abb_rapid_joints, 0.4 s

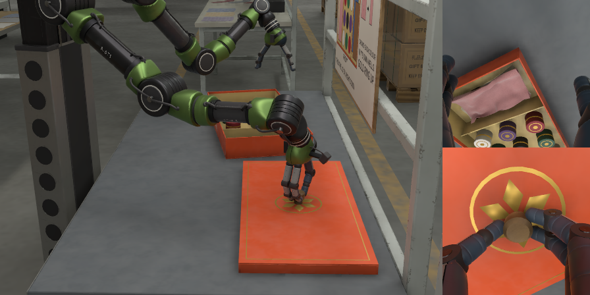R joints 11 48 47 39 -87 100, 745 -278 852, 0 0 -100, -35 -94 0, 23, tips 0 -20 145, 12 18 146, -12 20 147. L joints 57 35 89 37 -102 130, 449 677 961, 0 0 -100, 99 -13 0, 126, tips 0 75 145, 12 -74 147, -12 -74 147. Torso joints 567. Base. Camera 1005 -1650 1480, -30 89 -34, 95 32 -2
T_ROB_R: MoveAbsJ [11.1,48.0,46.7,39.4,-87.4,99.8], vmax, fine, tool0;
T_ROB_R: g_MoveTo 22.5;
T_ROB_R: Set_thumb [0.0,-20.2,144.7];
T_ROB_R: Set_index [11.5,18.4,146.1];
T_ROB_R: Set_middle [-11.5,20.5,146.6];
T_ROB_L: MoveAbsJ [57.5,35.1,89.4,36.5,-101.9,130.4], vmax, fine, tool0;
T_ROB_L: g_MoveTo 126.1;
T_ROB_L: Set_thumb [0.0,75.4,145.2];
T_ROB_L: Set_index [11.5,-73.7,146.7];
T_ROB_L: Set_middle [-11.5,-73.9,146.7];
Set_torso [567.2];
Set_base [0.0,0.0,0.0];

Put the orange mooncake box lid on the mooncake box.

T_ROB_R: MoveAbsJ [11.1,47.8,48.2,39.5,-88.4,100.6], vmax, fine, tool0;
T_ROB_R: g_MoveTo 7.9;
T_ROB_R: Set_thumb [0.0,-2.8,137.5];
T_ROB_R: Set_index [11.5,5.7,141.5];
T_ROB_R: Set_middle [-11.5,5.6,141.7];
T_ROB_L: Set_thumb [0.0,75.2,145.3];
T_ROB_L: Set_index [11.5,-74.1,146.8];
T_ROB_L: Set_middle [-11.5,-73.1,146.9];
Set_base [0.0,0.2,0.0];
